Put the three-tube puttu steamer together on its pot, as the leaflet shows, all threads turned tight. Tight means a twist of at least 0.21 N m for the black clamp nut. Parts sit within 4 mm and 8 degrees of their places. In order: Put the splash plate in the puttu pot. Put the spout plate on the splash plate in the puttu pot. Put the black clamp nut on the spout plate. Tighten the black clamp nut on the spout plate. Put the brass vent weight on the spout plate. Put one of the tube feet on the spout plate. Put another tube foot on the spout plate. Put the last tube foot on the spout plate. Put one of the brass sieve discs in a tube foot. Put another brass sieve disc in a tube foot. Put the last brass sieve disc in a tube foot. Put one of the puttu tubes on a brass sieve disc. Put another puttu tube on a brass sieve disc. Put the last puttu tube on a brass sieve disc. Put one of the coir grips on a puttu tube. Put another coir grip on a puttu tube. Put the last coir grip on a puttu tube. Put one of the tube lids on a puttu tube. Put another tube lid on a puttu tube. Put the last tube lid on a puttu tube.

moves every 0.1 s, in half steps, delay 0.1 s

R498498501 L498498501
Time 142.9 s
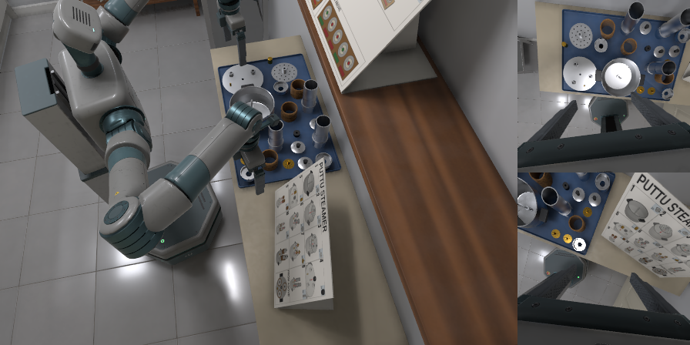C562 R482730369500600500542500409128e426664305 L466725492500600500543500410128e414670558

R498494501 L498494501
R498486501e504488501 L498486501e502490499
R496472501e504474501 L496472501e502476499
R496456501e504458501 L496458501e502460499
R496442501e503446503 L496444501e502448499
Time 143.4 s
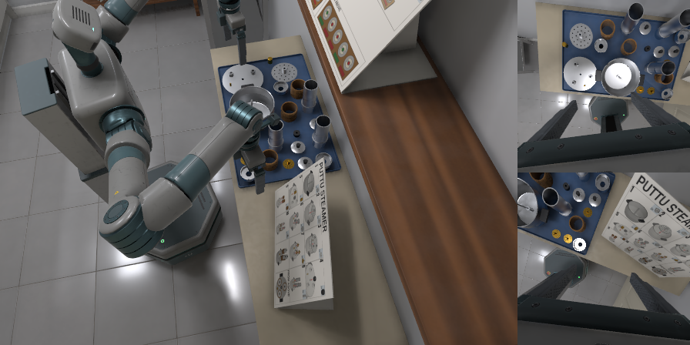C562 R482728369500600500542500409128e426661305 L466723492500600500543500410128e414667558

R496430501e501438504 L496432501e501440496
R498430501e501436504 L498430501e501440496
R498434501e503440503 L498434501e503442497
R498438501e503440503 L498440501e502444499
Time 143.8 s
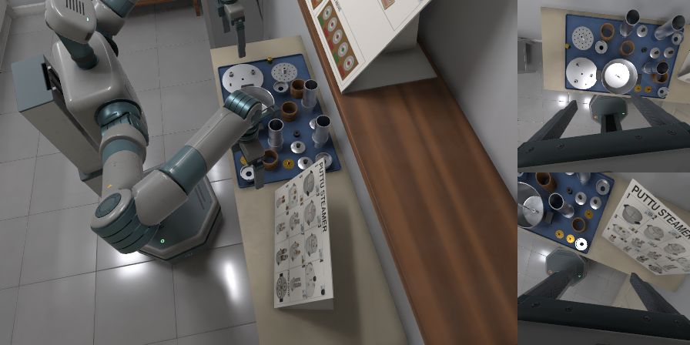C562 R482719369500600500542500409128e425654305 L466714492500600500543500410128e413659558

R498440501e504442501 L498440501e502444499
R496440501e503440503 L496440501e502444499
R496438501e504442501 L496438501e502444499
R496438501e504440501 L496438501e502444499
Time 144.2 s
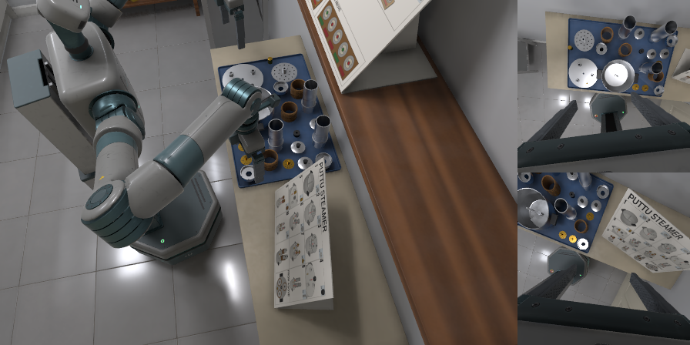C562 R482708369500600500542500409128e425643306 L466704492500600500543500410128e413648558

R496438501e504440501 L496440501e502444499
R498440501e504440501 L498442501e502444499
R498440501e504440501 L498442501e502444499
R498440501e504442501 L498442501e502444499
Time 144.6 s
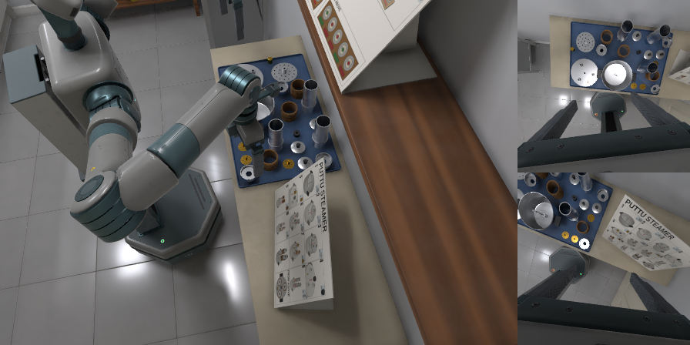C562 R482700369500600500542500409128e425636306 L466696492500600500543500410128e413641558

R496440501e504442501 L496440501e502444499
R496440501e504442501 L496440501e502444499
R496444501e504442501 L496444501e502446499
R496454501e506448500 L496454501e504450501
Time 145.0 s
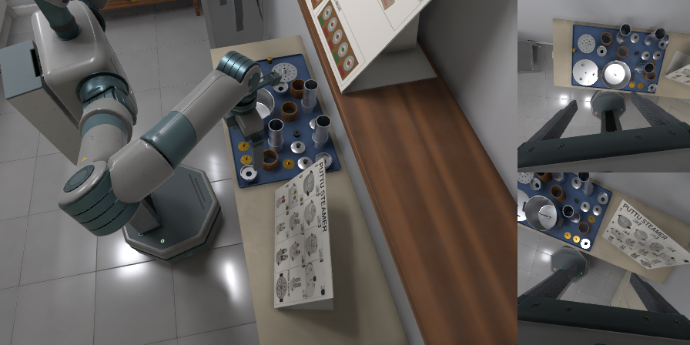C562 R482690369500600500542500409128e425625305 L466685492500600500543500410128e413630558

R496468501e506462500 L498468501e504466501
hold
R498492501
hold
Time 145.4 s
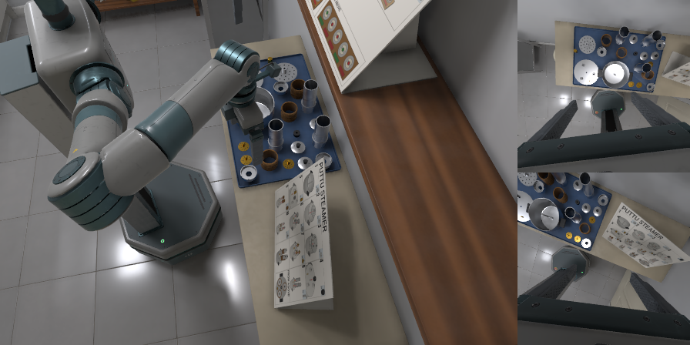C562 R482686369500600500542500409128e426620305 L466681492500600500543500410128e414625558

hold
hold
hold
hold
B501495493
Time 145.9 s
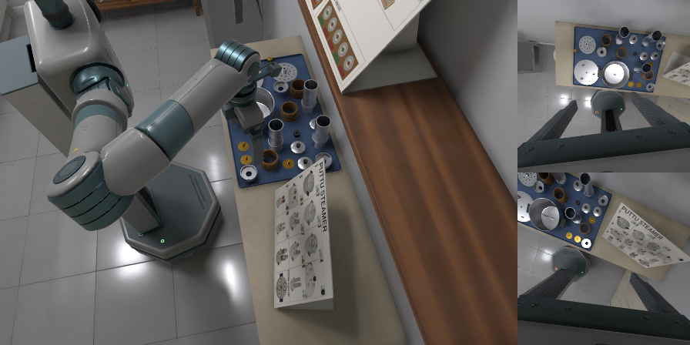C562 R482685369500600500542500409128e426620305 L466681492500600500543500410128e414625558

B502486479
B503475462
B503465447
L502498484 B503457436
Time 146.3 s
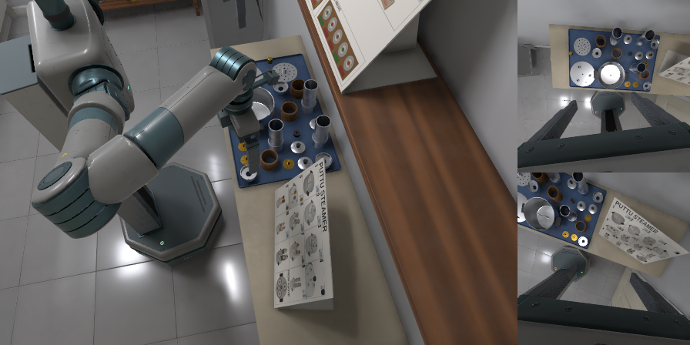C562 R479685356500600499536499407128e417620291 L473681479500600499536499407128e430625543

B503453429
B503452427
B503453429
B503458436
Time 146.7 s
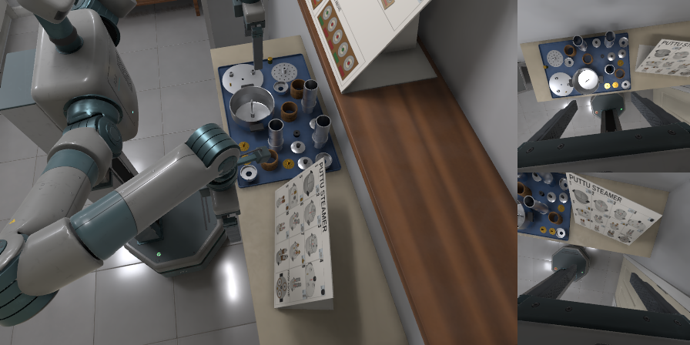C562 R470686311500600501516501401128e394620262 L488681433500600500516501401128e458625507

L494498512 B503465446
B503475460
B502485476
hold
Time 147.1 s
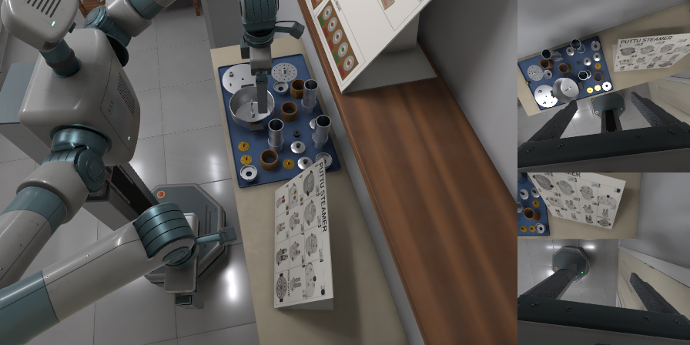C562 R457686283500600501502501400128e379619248 L492681402500600501503501400128e471625484

hold
hold
hold
hold
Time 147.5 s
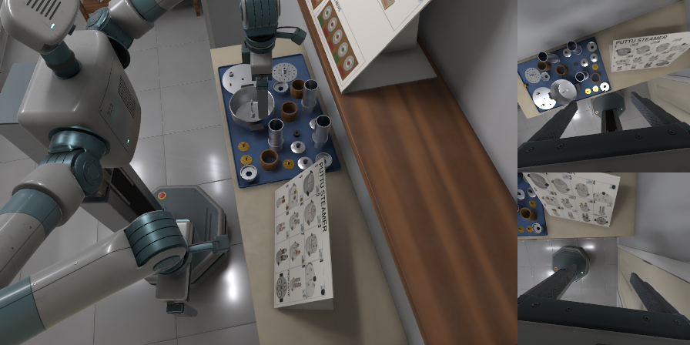C562 R456685284500600500502500400128e379619248 L492681403500600500502500400128e471625484

hold
hold
hold
hold
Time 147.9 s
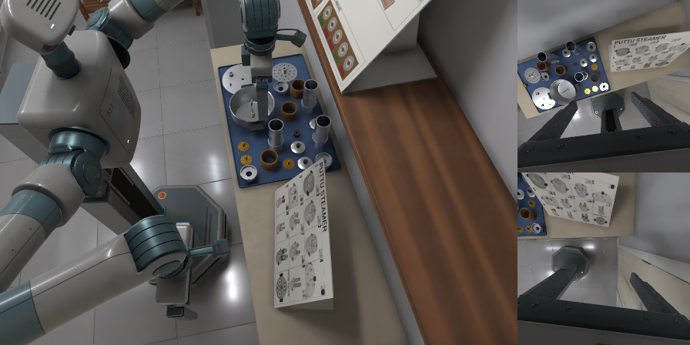C562 R456686282500600501501501400128e378620248 L492681401500600501502501400128e472625483

hold
hold
hold
hold
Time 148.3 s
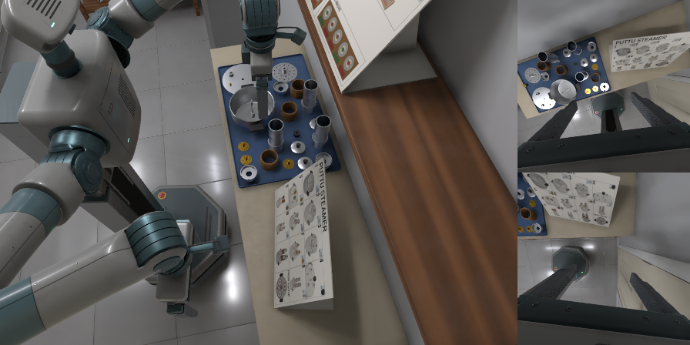C562 R456685284500600500502500400128e379620248 L492681402500600500502500400128e471625483

L497514523500496500460
L497530547500490500460
L497552579500482500460
L498566599500478500460
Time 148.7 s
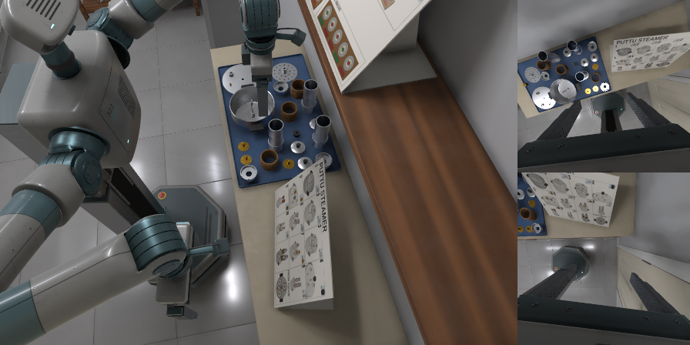C562 R456685283500600501502501400128e379620248 L492683405500600500505500400088e471628489

L500576613500474500460e483546606
L501582617498472500485e477548608
L501584621500472500500
L501586621500472500500
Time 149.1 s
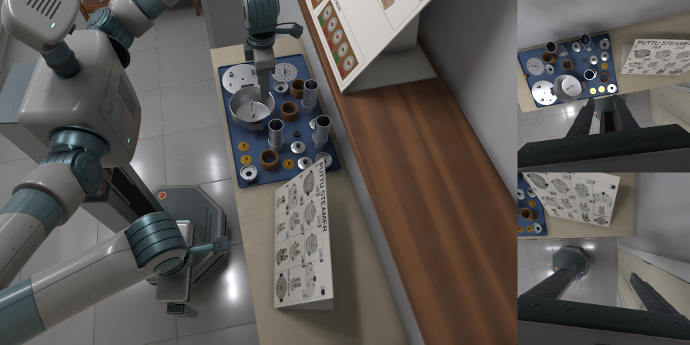C562 R456685283500600500502500400128e379620248 L493695422500600500518500402044e468635505

L504588623500472500500
L506586622500470500500
L508588624500470500500e455558593
L508586624500470500500
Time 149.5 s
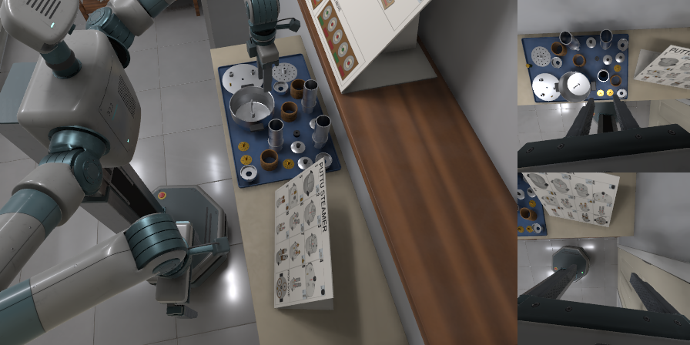C562 R456685283500600500502500400128e378620248 L494709440500600499533500406044e462644522

L510586624500470500500
L511586622502472500500
L513586621502472500500
L515586621502472500500e447554566
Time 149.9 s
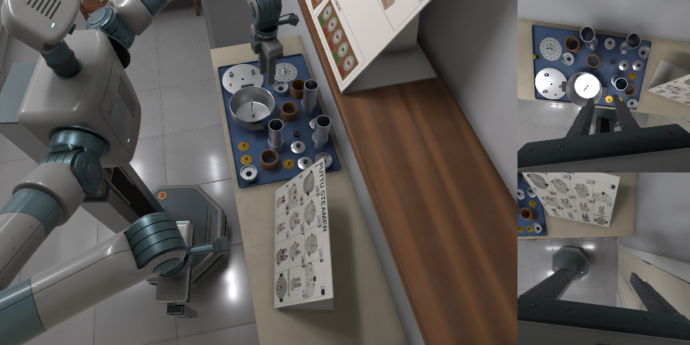C562 R456685283500600500502500400128e378620248 L495723459500600500548500412044e453654535

L517586621500470500500e444550563
L517588621500470500500e447546554
L519588620500470498500
L522588622502470498500
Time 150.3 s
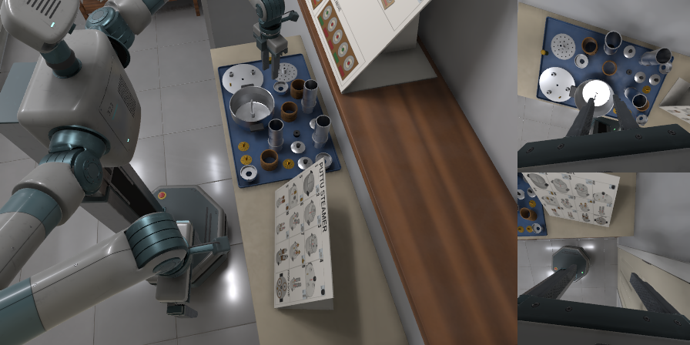C562 R456685283500600500502500400128e379620248 L498735475499600499560500420044e446659543

L523586620502472498500
L525586620502472500500
L525586620502472500500
L527586619500470498500
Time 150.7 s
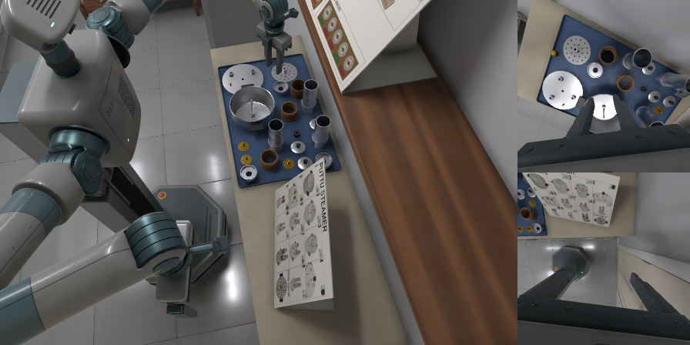C562 R456685283500600500502500400128e379620248 L502750496499600500573500431044e437669550

L529586619502470498500e478536515
L529586617500470498500e489534508
L531586617502472498500e496528503
L533584615502472498500e504532497
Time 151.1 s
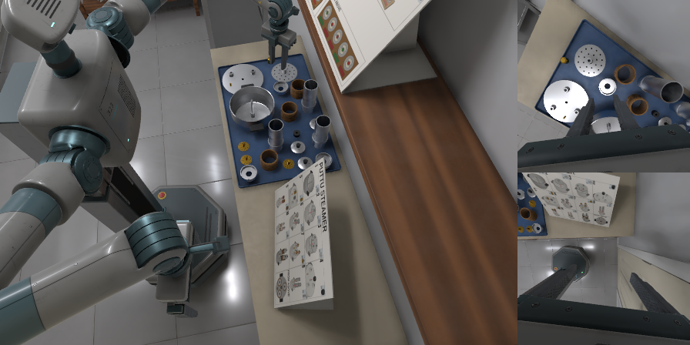C562 R456685284500600500502500400128e379620248 L507764515499600499583500444044e434674552

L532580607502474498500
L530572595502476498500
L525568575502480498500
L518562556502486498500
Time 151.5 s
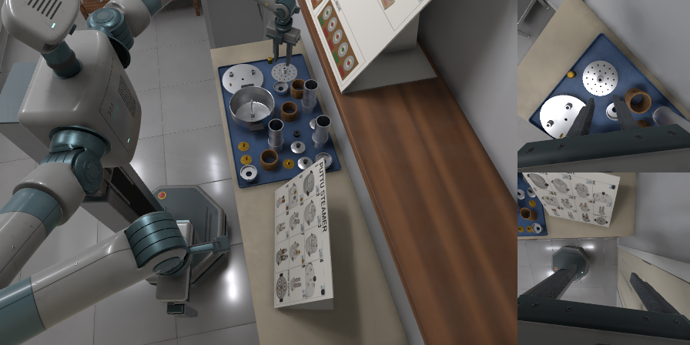C562 R456685284500600500502500400128e379620248 L512777531500600500590500456044e435679551

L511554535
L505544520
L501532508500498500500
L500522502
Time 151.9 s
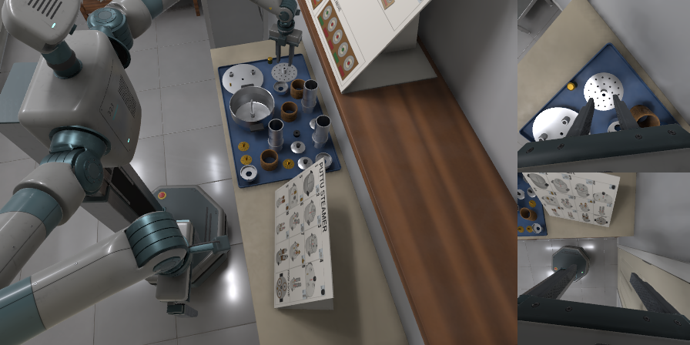C562 R456685284500600500502500400128e378620248 L514786537500600500592500460044e437683550

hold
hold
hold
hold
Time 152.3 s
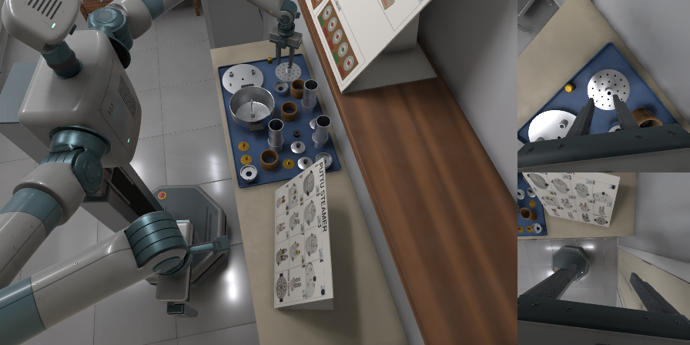C562 R456685284500600500502500400128e378620248 L514788537500600500592500461044e438684549

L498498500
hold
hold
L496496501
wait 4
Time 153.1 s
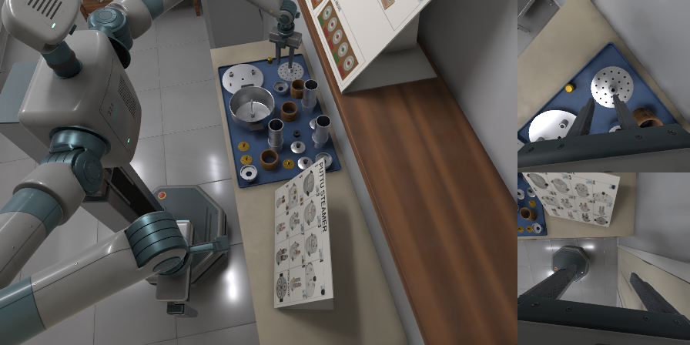C562 R456685284500600500502500400128e379620248 L514788537500600500592500461044e437684550

L506492501
L516484502
L533476503502500498500
L543476506
L539492504
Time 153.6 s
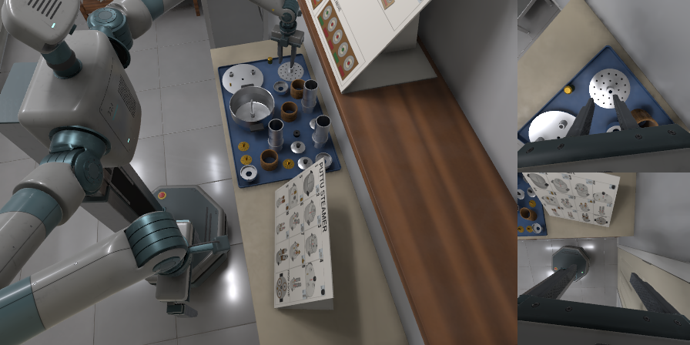C562 R456685284500600500502500400128e379620248 L518785538500600500592500461044e440684548

L527510502
L512520502
L504518501500500500500
L500510500
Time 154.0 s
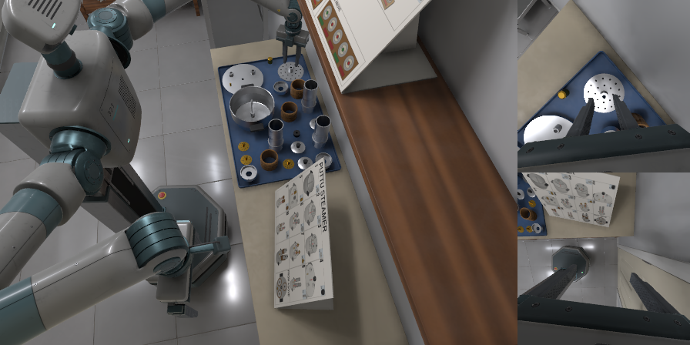C562 R456685283500600500502500400128e378620248 L521787538500600500592500461044e443686545

L498504500
hold
hold
hold
L498524500
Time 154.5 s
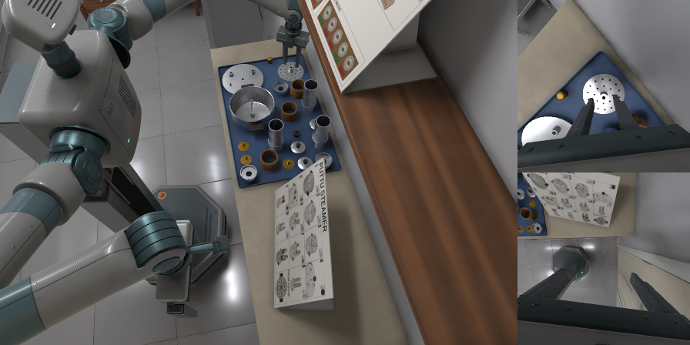C562 R456685284500600500502500400128e378620248 L521788538500600500592500461044e443686545

L498546500
L498558500
L500550500
L500532498
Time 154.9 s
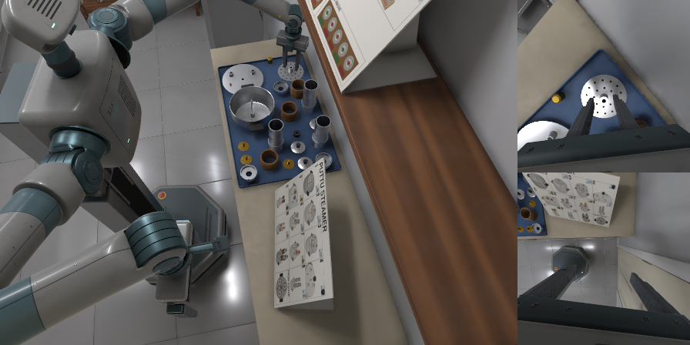C562 R456685284500600500502500400128e378620248 L522796538500600500592500461044e445690543

L498514500
hold
hold
hold
